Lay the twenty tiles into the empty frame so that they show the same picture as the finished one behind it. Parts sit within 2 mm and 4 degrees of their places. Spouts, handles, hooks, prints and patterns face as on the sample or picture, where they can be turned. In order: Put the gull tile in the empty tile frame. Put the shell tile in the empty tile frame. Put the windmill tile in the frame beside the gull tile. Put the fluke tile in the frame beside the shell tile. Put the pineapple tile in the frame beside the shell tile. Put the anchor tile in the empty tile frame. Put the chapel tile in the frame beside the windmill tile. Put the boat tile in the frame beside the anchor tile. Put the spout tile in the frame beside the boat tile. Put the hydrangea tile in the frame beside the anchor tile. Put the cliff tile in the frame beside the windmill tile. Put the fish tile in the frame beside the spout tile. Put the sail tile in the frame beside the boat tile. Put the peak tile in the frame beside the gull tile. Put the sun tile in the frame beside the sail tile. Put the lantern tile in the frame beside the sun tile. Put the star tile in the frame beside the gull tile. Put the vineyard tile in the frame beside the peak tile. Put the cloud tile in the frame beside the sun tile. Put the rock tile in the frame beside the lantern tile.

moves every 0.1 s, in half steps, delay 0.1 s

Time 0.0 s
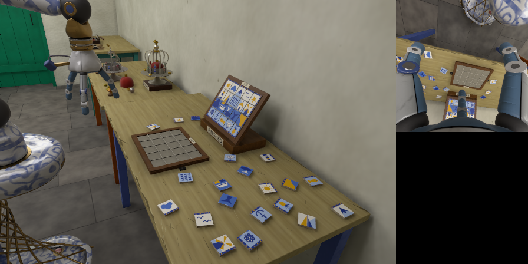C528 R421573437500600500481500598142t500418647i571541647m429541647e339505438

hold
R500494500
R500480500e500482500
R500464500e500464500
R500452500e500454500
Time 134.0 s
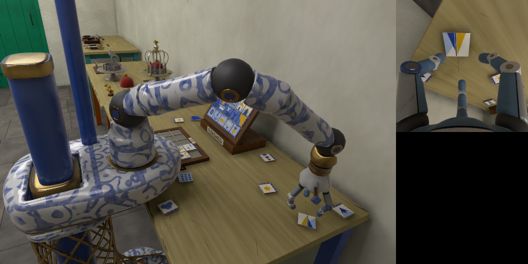C528 R594643408505599513436493576072t500456647i538522647m463522646e521541391

R511526498
R511528498500502500500
R507526498
R503522499t500503500i497498500m502499501
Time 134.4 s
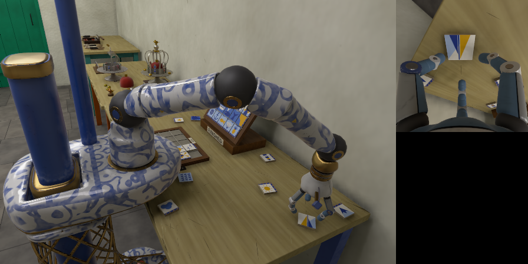C528 R596648408505599513437493577072t500456647i538522647m463522646e523545392

R501514498t500509500i492496500m507496501
R500508500t500512500i489494500m510494500
Rt500512500i489494500m510494500
Rt500502499i496497499m503498499
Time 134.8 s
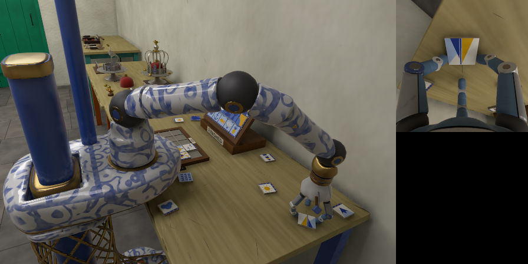C528 R596652407505599513437493577058t500463647i533519647m468518647e524548392

Rt500505498i493493497m505497498
Rt500507497i490491495m507496497
Ri491491496
Rt500512497i490490496m506496498
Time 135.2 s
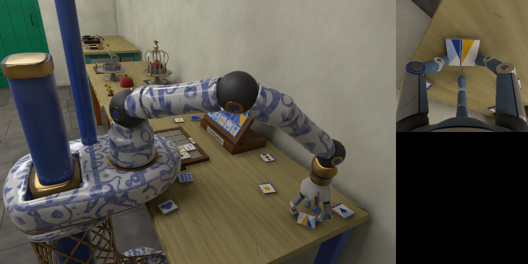C528 R596652408505599513437493577051t500464647i530520647m475514645e524548392

R500498500i491489497
R493486508500502500500
R482474519500504500500t500510498i492487497
R463468535500508500500e480450503
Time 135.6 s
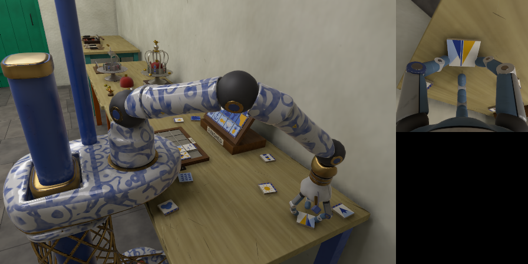C528 R596651408505599513437493578045t500465646i529521647m481511643e524547392

R446470550500510500500e475440510
R432474564497512501500
R424476574497512501500t500510497i491486496
R422480575499512502500
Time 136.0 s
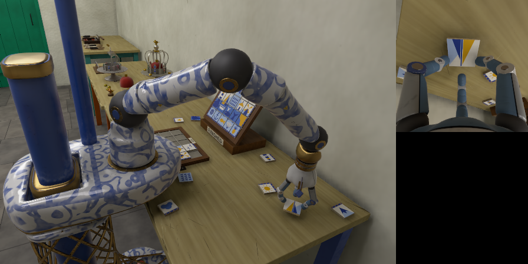C528 R586645418506599512443494582045t500465647i529520647m481510643e519534395

R422484575499514502500
R421488577499514504500
R421490577499514504500
R421490577499514502500
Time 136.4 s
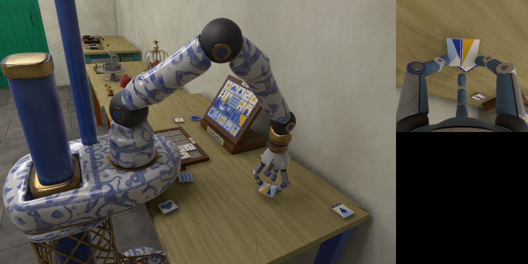C528 R569642434507599510451495587045t500465647i530520647m481510643e513521406

R421490577499514502500
R421492577499512502500
R423494577501512503500
R424496575501514503500
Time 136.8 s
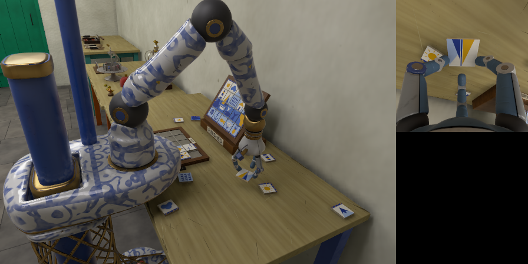C528 R552640450507599508460495592045t500465647i530520647m481510643e507512419

R422496575500514500500i492486496
R421496577500514500500
R421496577502514501500
R422498575502514501500
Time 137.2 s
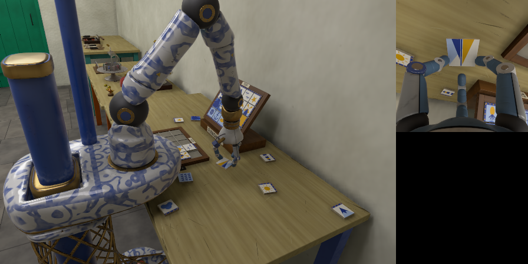C528 R535639467508599508470495595045t500465647i530519647m481510643e500506435

R422498575500512500500
R421500577500512500500
R421500577503514499500
R421500577503514499500
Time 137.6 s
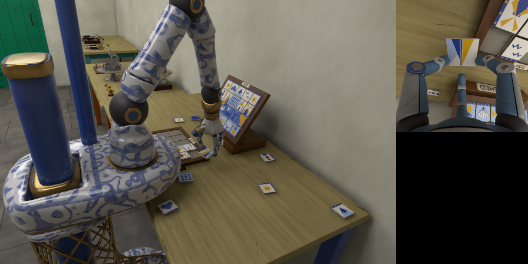C528 R521639481510599508478494597046t500465647i530519647m481510643e491504450

R421500577503514499500
R420502579503514497500
R421504577501512496500
R421504577501512496500
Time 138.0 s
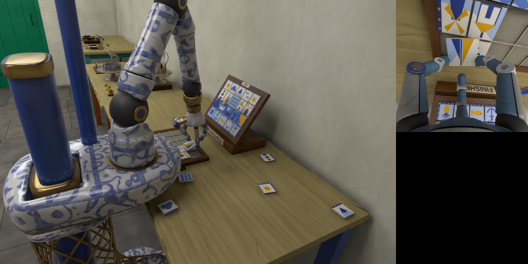C528 R502640499512599509490493599046t500465647i530519647m481510643e478504464

R422506575503514499500
R426506570503512499500
R435508563503510497500
R448508551503508497500
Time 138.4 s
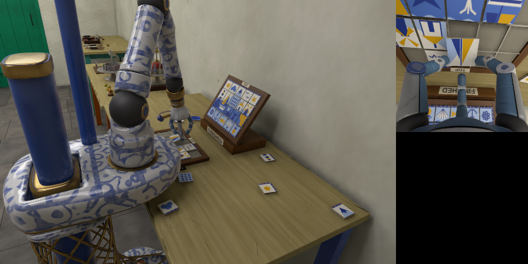C528 R486641515515599508500492600046t500465647i530519647m481510643e464507475

R460508538503506499500
R477506521
R490504509500502500500
R497502503
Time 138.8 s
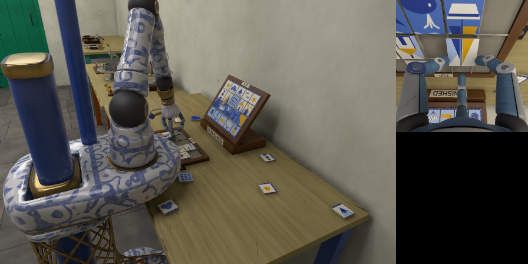C528 R477643523517598509504491599046t500465647i530519647m481510643e456510480

hold
R500500500
hold
hold
R509508499497498507500
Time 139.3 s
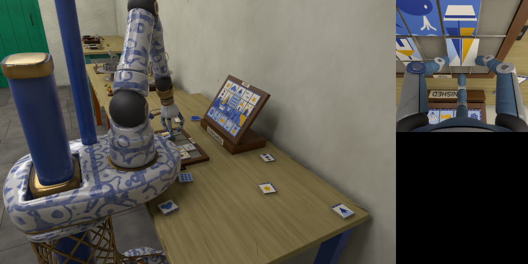C528 R477643524517598509505491599046t500465647i530519647m481510643e456510481

R515516499497498514500
R513518501498498512500
R502514501t500508498i493492498
R498510499t500503499i498496499
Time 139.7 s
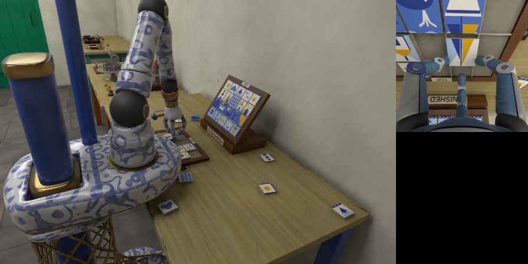C528 R479646524510599507504493600046t500465647i530519647m481510643e463512482

R501508498t500499500i501500500
R501504498t500498500i501500500m499501500
R498502499t500498500i501500500m498501500
Rt500498500i502501500m497502500
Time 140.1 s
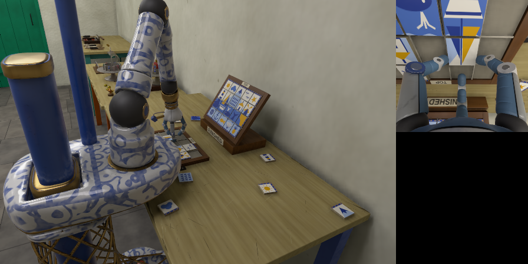C528 R478648524510599507504493600049t500462647i532520647m481511643e464513483

R500498500t500495500i505502500m492505501
R500496500t500493500i507503500m485509503
Rt500495500i504501500m486508503
Rt500498500m489506502
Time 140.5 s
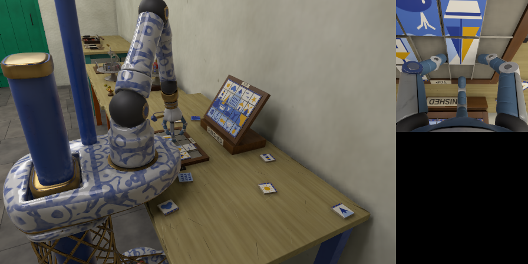C528 R478648524510599507504493600060t500458647i536522647m473515644e464513483

hold
hold
Rm498501500
R501496496t500498500i502501500m497502500
R511488489500502500500t500493500i507504500m492505500
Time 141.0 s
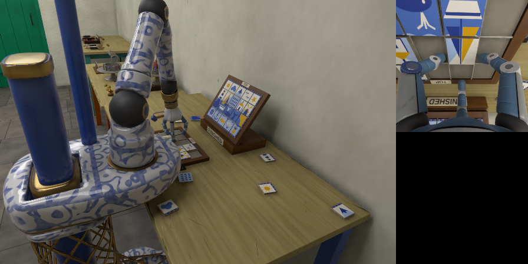C528 R478648524510599507504493600071t500456647i538522647m463521646e464513483

R523480479t500487500i512506500m488507500
R542478465499502502500t500484500i515508500m485509500
R556480449499504504500t500482500i516509499m485509500
R570484437499506504500t500484500i516509499m484509500
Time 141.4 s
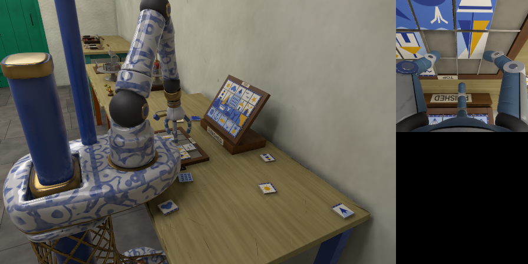C528 R483644519510599507505493600096t500443647i548528647m451528647e467510478

R579486430497506501500t500485500i516509499m484509500
R583488425497504501500t500486500i513508500m487507500
R583490425497506503500
R582492427499506504500
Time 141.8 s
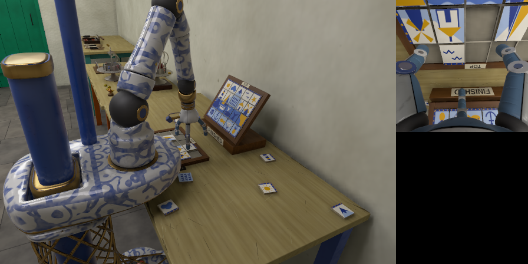C528 R499641505508600505509494599141t500423647i568539647m431539647e478506468

R582494427499506504500t500499499
R583494425497506501500
R582494427497506501500
R582496427497506503500
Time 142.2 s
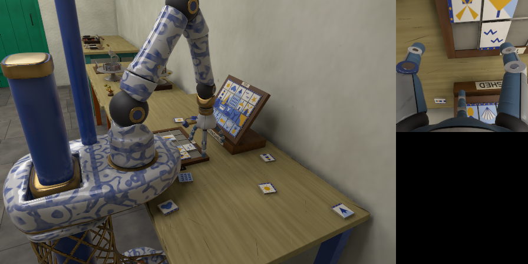C528 R517640489506600504513495599142t500418647i571541647m429541647e489506456

R582498427499506504500
R585498426499506502500
R583498425497504501500
R582498427497504501500
